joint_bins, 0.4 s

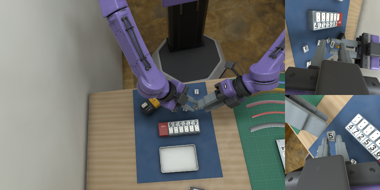R joints 135 22 16 90 30 -49 -50, 586 -144 864, 15 60 -78, 73 -60 -32, 17. L joints 98 15 72 67 -19 -48 30, 606 -103 889, 7 -79 -60, -16 -61 78, 30. Torso joints 624. Camera 887 -254 1680, -42 -6 -91, 14 98 -13

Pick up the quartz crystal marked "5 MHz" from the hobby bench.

128 128 128 128 128 128 128 23 106 123 145 117 129 134 90 48 128
